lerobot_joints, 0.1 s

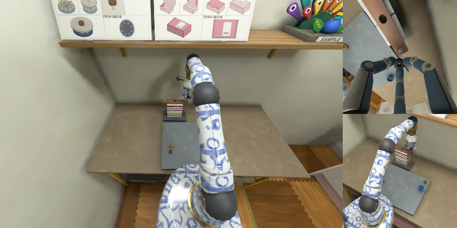R joints -9 48 -12 52 8 80 60, 657 40 243, 0 -1 -100, 51 -86 0, 18, tips 0 -19 147, 14 8 146, -15 9 146. Torso joints 575. Base. Camera 19 152 776, 66 1 -75, 1 -100 0
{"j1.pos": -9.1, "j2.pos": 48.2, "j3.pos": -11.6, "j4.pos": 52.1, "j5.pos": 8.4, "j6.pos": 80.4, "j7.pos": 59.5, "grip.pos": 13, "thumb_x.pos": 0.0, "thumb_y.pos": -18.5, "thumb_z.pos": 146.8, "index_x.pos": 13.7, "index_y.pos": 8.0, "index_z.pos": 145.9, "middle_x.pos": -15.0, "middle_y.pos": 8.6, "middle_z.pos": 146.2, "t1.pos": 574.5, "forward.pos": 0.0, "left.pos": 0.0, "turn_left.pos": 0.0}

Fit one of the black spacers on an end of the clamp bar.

{"j1.pos": -9.1, "j2.pos": 49.1, "j3.pos": -11.5, "j4.pos": 50.7, "j5.pos": 8.6, "j6.pos": 80.7, "j7.pos": 59.7, "grip.pos": 3, "thumb_x.pos": 0.0, "thumb_y.pos": -12.7, "thumb_z.pos": 144.6, "index_x.pos": 5.9, "index_y.pos": 4.4, "index_z.pos": 142.4, "middle_x.pos": -6.2, "middle_y.pos": 3.7, "middle_z.pos": 142.2, "t1.pos": 574.5, "forward.pos": 0.0, "left.pos": 0.0, "turn_left.pos": 0.0}
